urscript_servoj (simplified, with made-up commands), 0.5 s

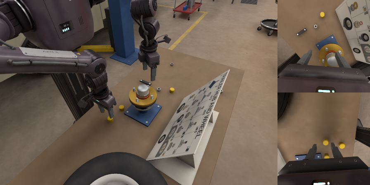R joints 99 34 -123 117 -61 -6 82, 374 -130 89, 0 1 -100, -100 3 0, 48. L joints 114 25 -118 104 -68 16 41, 468 96 212, 1 0 -100, 82 -58 1, 80. Torso joints 784. Base. Camera 763 -406 664, -41 57 -71, 83 55 -4
right: servoj([1.7241, 0.5877, -2.1537, 2.0495, -1.0617, -0.1128, 1.4234])
right: rq_move(143)
left: servoj([1.9853, 0.4446, -2.0521, 1.8094, -1.1925, 0.2847, 0.7147])
left: rq_move(69)
set_torso([0.784])
set_base([0.000, 0.000, 0.0000])

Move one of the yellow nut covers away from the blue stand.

right: servoj([1.6611, 0.5354, -2.1665, 2.0185, -1.0253, -0.1630, 1.4412])
left: servoj([1.9302, 0.6582, -2.1927, 1.8795, -1.1073, 0.1468, 0.5522])
set_base([0.000, 0.000, 0.0001])
